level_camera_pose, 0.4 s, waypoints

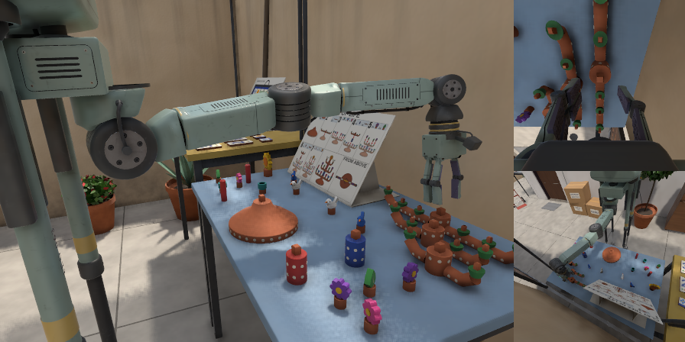R 440 306 742, 4 99 -14, 94 1 34, 62. Base. Camera 408, -1 29 96, 100 5 0
R610577435504599486594501534062 B500500500

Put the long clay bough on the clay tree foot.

R610584438511596474594499535062
